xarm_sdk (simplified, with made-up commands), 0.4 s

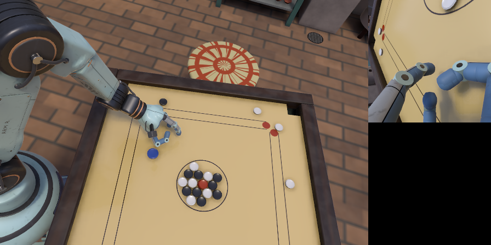R 457 106 45, 75 -28 -60, -56 21 -80, 10, tips 0 1 147, 17 9 109, -16 10 108. Base. Camera 348 -272 800, 16 47 -87, 98 -18 8
arm.set_servo_cartesian([457.5, 105.5, 44.8, -126.8, -0.2, -110.6])
arm.set_gripper_position(60)
arm.move_thumb(0.0, 0.5, 146.8)
arm.move_index(16.9, 9.4, 108.6)
arm.move_middle(-16.3, 9.7, 108.3)
base.move(0.0, 0.0, 0.0)

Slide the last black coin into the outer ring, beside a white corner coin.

arm.set_servo_cartesian([439.4, 203.6, 40.6, -125.8, 0.2, -101.3])
arm.move_thumb(0.0, 0.3, 146.9)
arm.move_index(17.0, 9.5, 108.9)
arm.move_middle(-16.6, 9.4, 108.9)
